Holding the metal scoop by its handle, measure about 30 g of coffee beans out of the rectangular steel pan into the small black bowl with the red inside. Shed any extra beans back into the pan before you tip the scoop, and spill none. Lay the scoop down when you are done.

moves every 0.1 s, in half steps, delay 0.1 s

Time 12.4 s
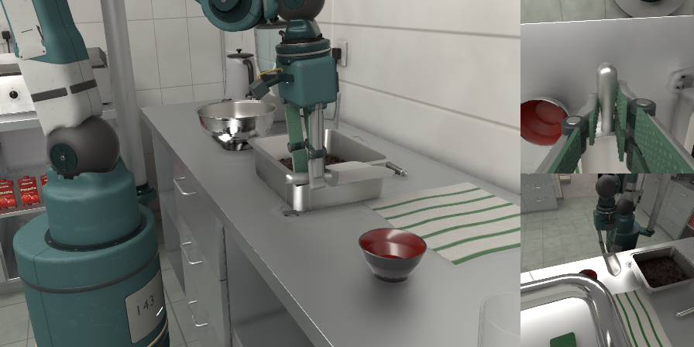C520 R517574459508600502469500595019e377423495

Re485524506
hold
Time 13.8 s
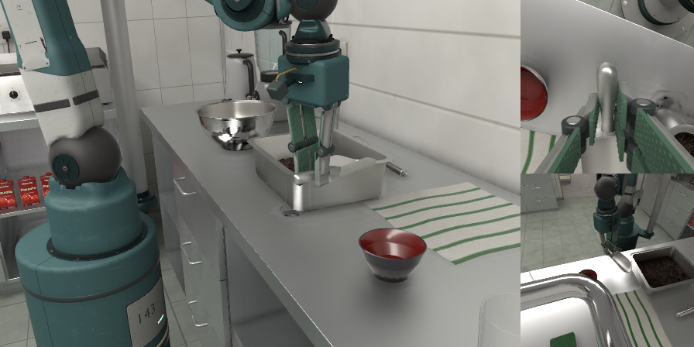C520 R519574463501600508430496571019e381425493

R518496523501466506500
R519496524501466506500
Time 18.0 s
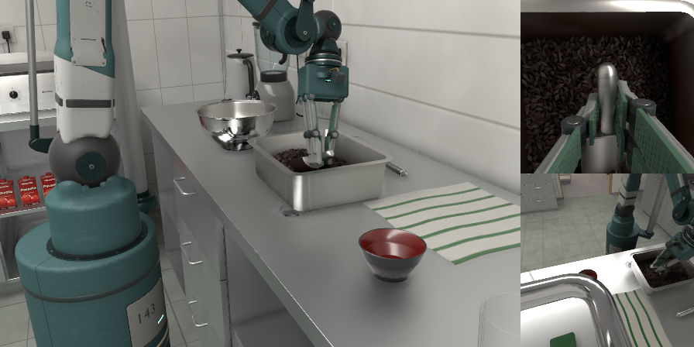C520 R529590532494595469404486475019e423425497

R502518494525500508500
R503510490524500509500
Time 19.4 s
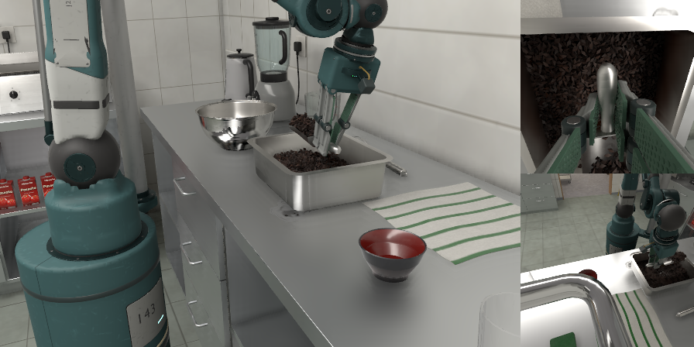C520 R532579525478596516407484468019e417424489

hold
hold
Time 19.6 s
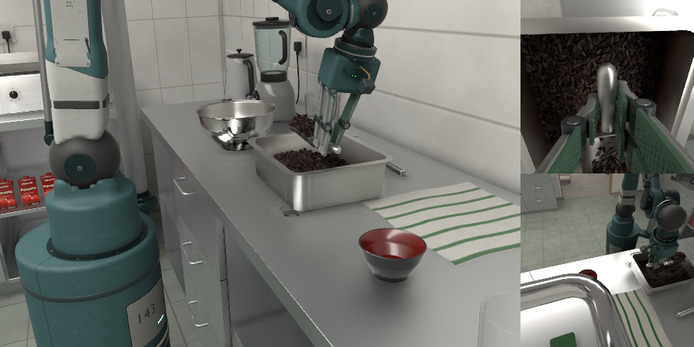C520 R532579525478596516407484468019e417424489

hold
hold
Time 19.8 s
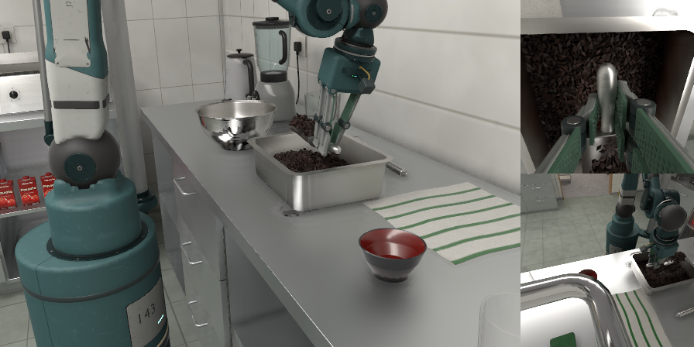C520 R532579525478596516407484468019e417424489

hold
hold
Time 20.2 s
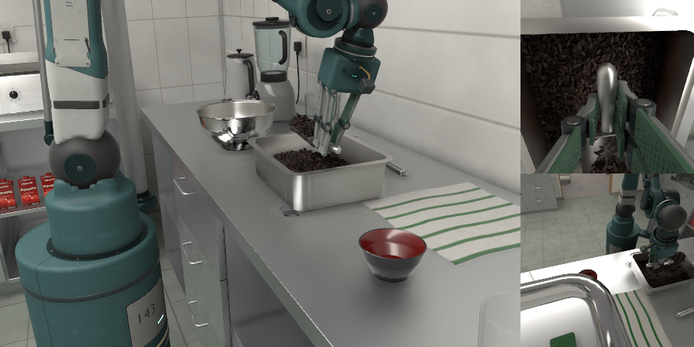C520 R532579525478596516407484468019e417424489

hold
R518476479487500497500
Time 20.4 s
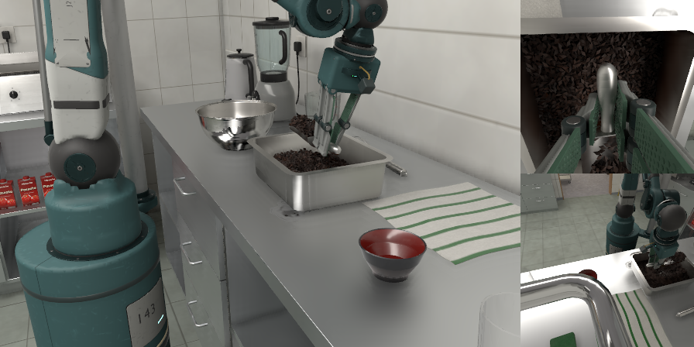C520 R532579525478596516407484468019e417424489

R534454456474502491500
R538446451469502490500
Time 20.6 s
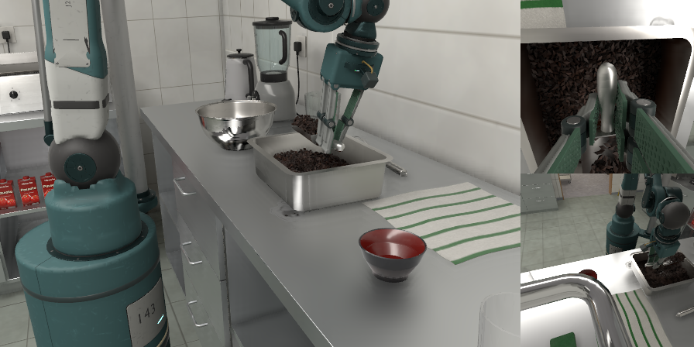C520 R536574520480598507406483470019e414423489

R538450454468500489500
R539456457466500487500
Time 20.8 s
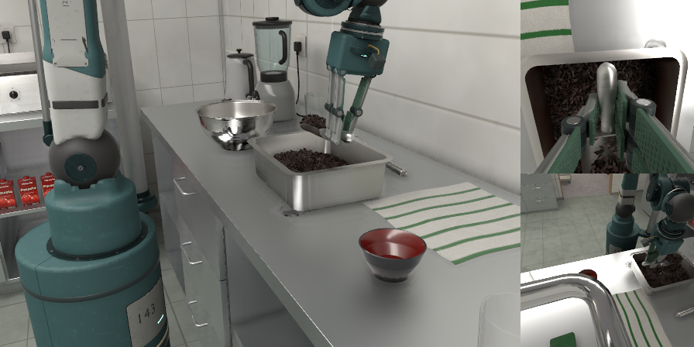C520 R540568515484599496405483472019e413423489

R539462457468502489500
R540470458469500487500
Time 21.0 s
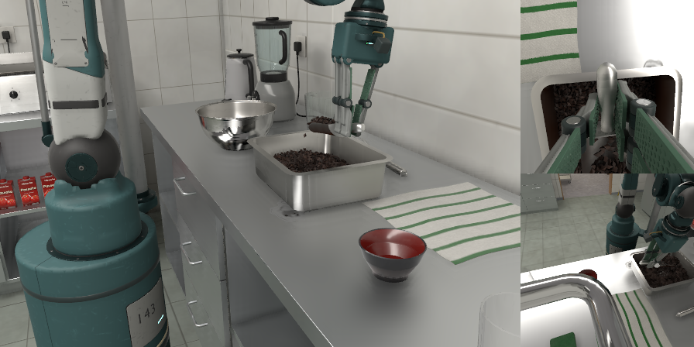C520 R546563509489598481404485475019e413423489

R540478458468500489500
R534482466468500489500
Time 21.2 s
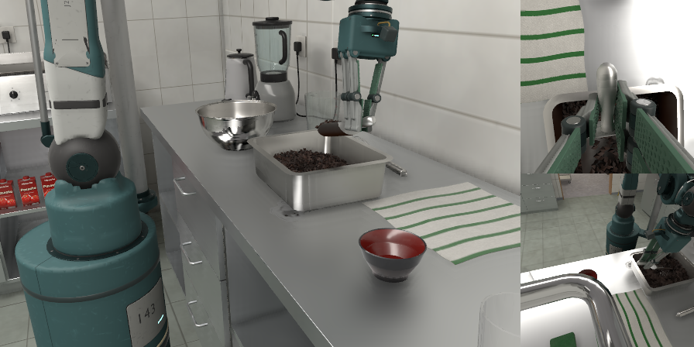C520 R549561505492596473404486477019e414423489

R528486479468500489500
R512486495471500488500
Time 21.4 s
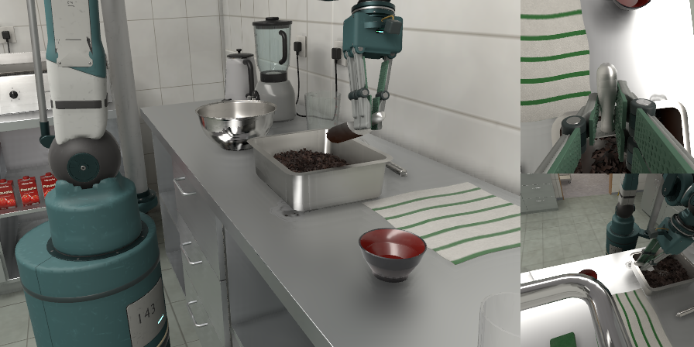C520 R552560502496592462403487479019e416424490

R501488508475500492500
R494490513480500493500
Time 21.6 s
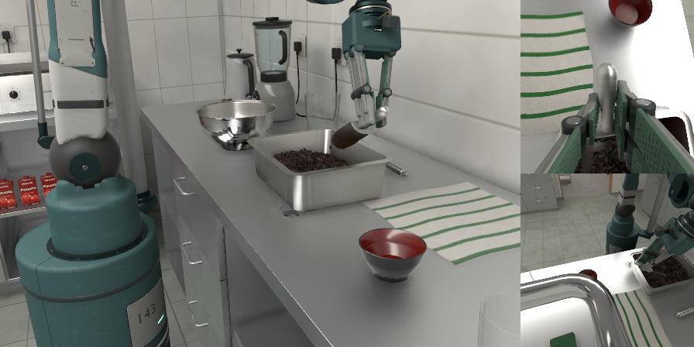C520 R552558503500588453403489480019e417424491

R497492513481500495500
R496492515481500495500
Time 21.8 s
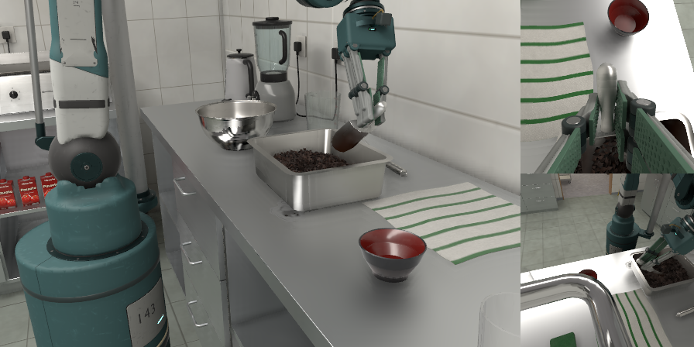C520 R552557505502584446402490480019e418424492

R494494516481502495500
R493494518481502495500
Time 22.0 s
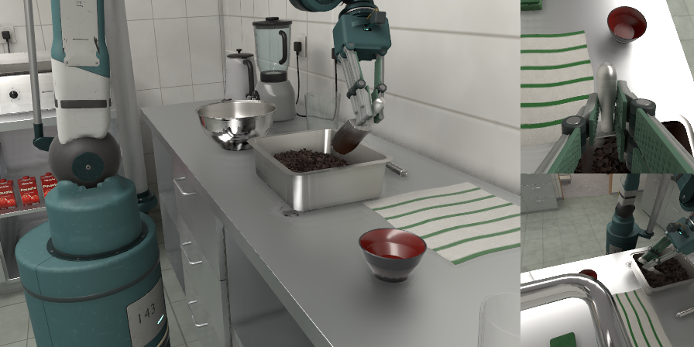C520 R551557506504580440402491481019e419424494

R495494519481500495500
R493494520481500495500
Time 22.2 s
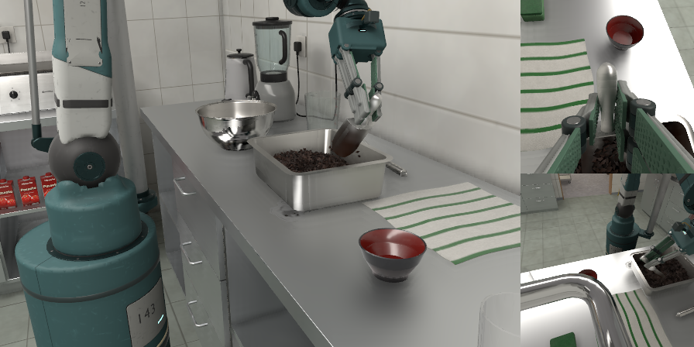C520 R551556508506575434402492482019e421424495

R493496520483502496500
R496498515491502498500
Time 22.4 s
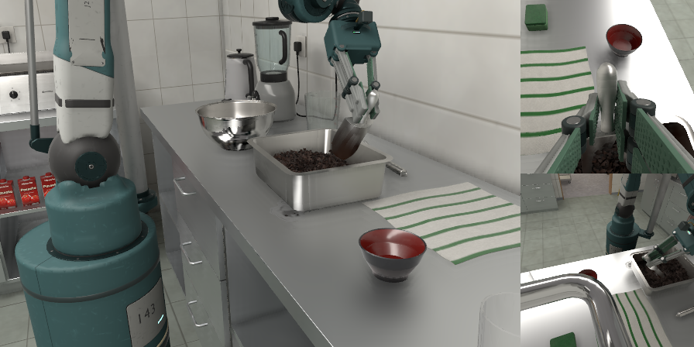C520 R550555511508570429402494482019e424425497

R500500503
R504504483516502506500
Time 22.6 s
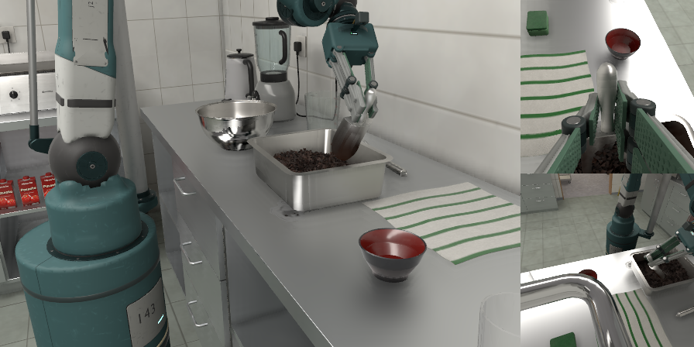C520 R550555511508569428402493483019e424425498

R507510472529504512500
R507512467537504512500
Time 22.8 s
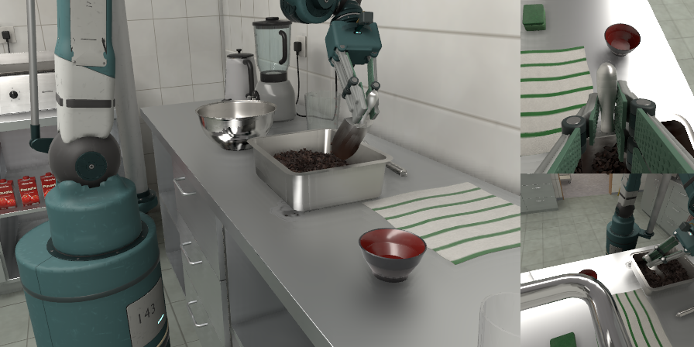C520 R551557507502579439402490484019e423424496

R506512471536502510500
R502512473536502507500
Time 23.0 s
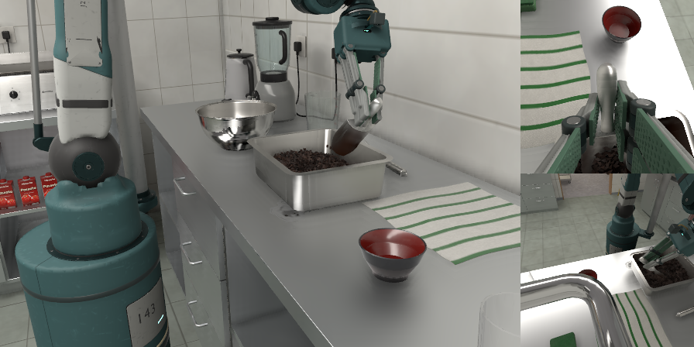C520 R551558505498585447402488484019e420424493

R500514479533502507500
R500514482535502508500
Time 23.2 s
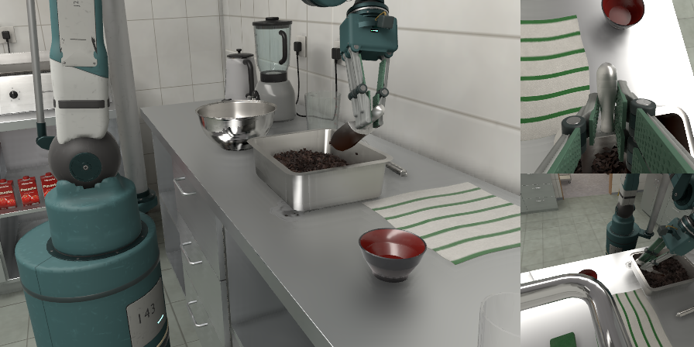C520 R551560502495591459402487483019e418424491

R499514486535504508500
R497516487535504508500
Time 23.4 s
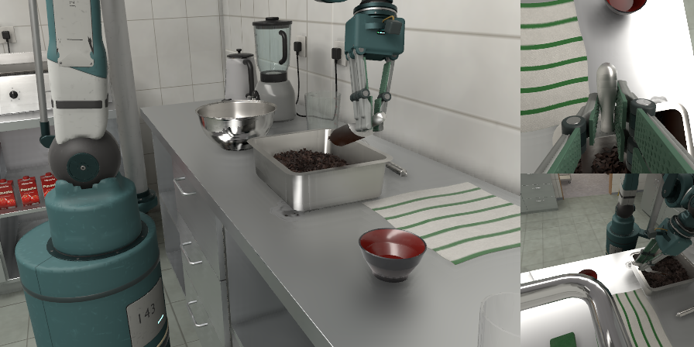C520 R551562501491596472403486483019e417424490

R495516493535504508500
R494514498535504508500
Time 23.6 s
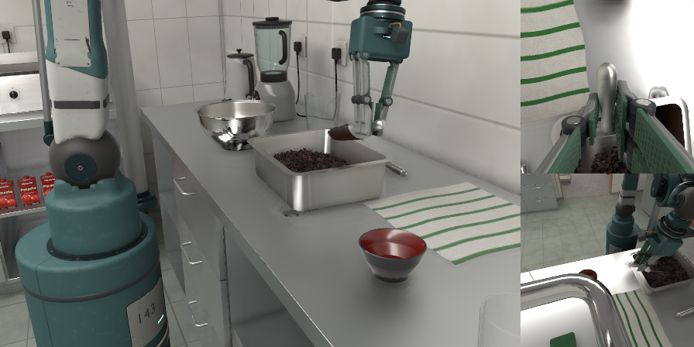C520 R551564500487598485403485482019e417424489

R492512504535504508500
R489510509535504508500
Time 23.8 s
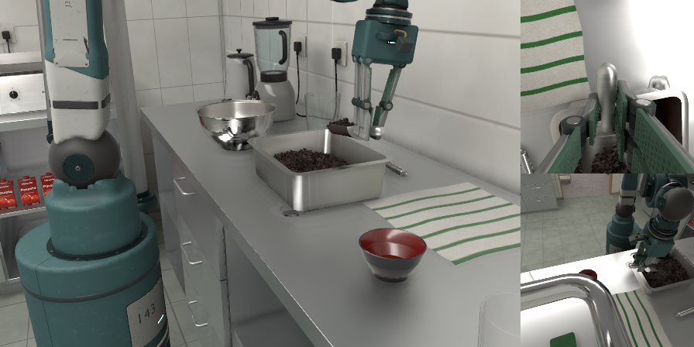C520 R550565500484599499403484482019e418424488

R488508514535504508500
R488508514535504508500
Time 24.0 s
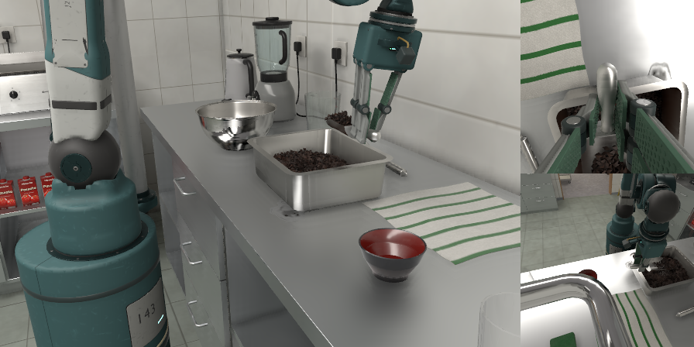C520 R548566502481597515403484481019e419424487

R487508513535506508500
R487506513535506508500
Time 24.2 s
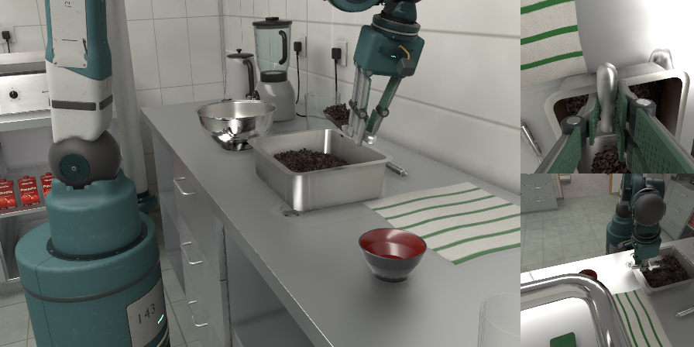C520 R547567503479595525403484481019e421424487

R485506511536508510500
R483504512535510508500
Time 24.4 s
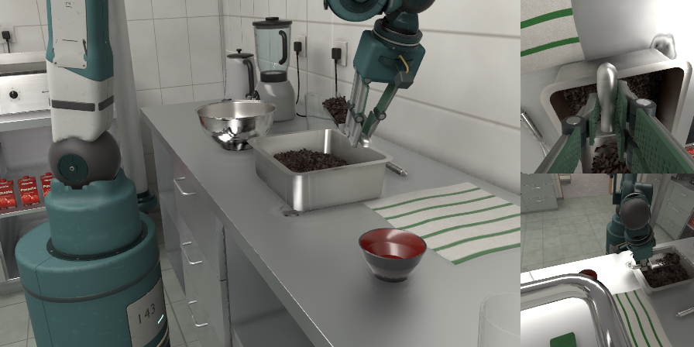C520 R546568505478590538403484482019e424424485

R481502513535510505500
R479500516535512505500
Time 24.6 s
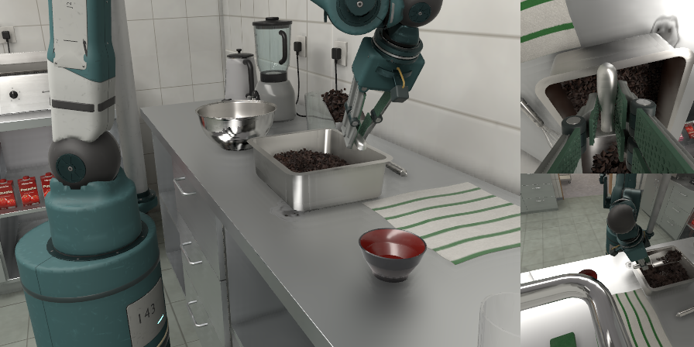C520 R543568506478583551403484484019e425424484

R480498515532512506500
R488498508520508504500
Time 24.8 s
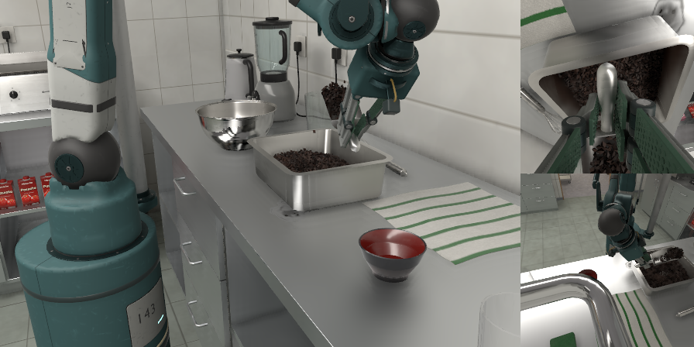C520 R541568508480575563402485487019e426425483

R497500503
hold
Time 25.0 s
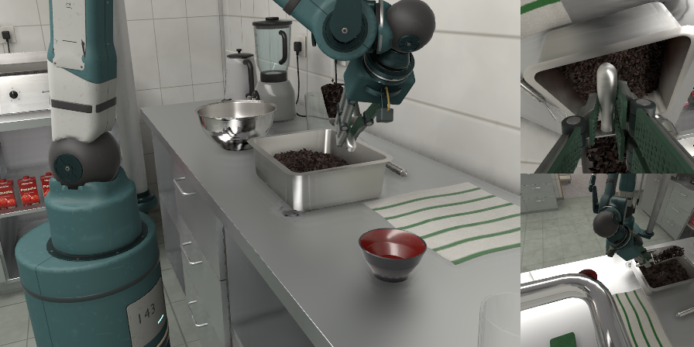C520 R541568508480574564402484488019e427425483

hold
hold
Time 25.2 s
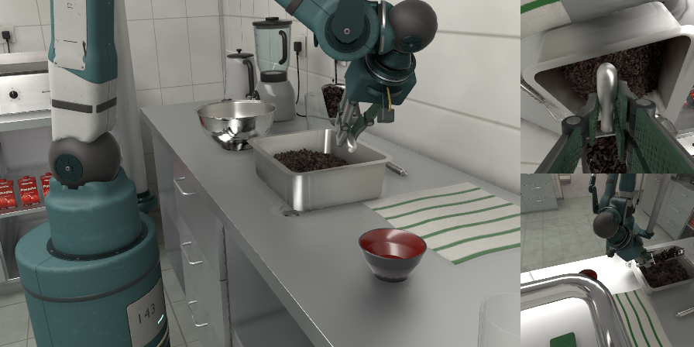C520 R541568508479574564402484487019e428425483

hold
hold
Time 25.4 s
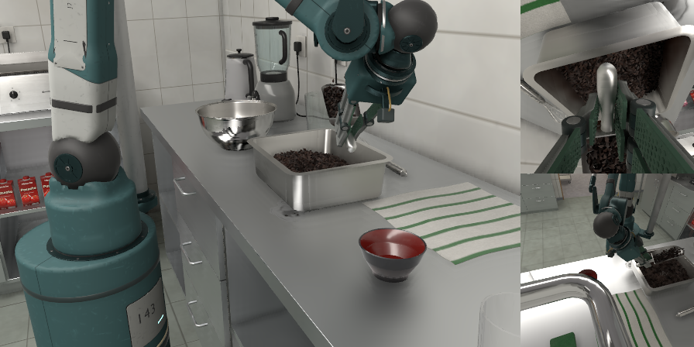C520 R541568508480574564402484487019e427425483

hold
hold
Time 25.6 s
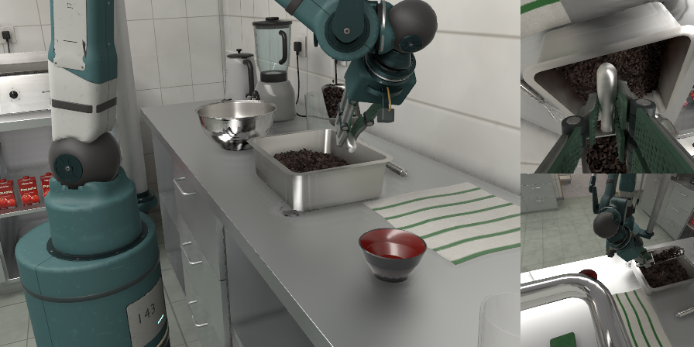C520 R541568508480574564402484487019e427425483

hold
hold
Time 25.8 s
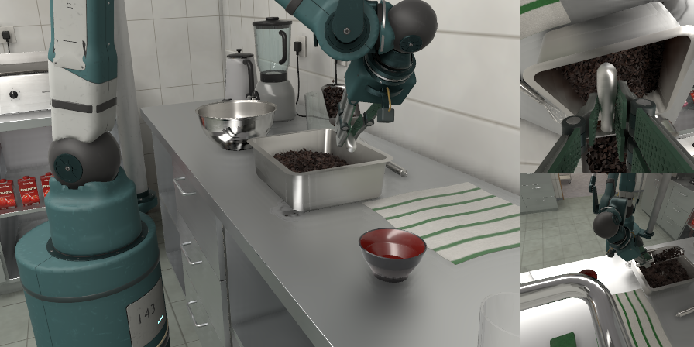C520 R541568508480574564402484487019e427425483

R504484461490500499500
R506466421478500498500
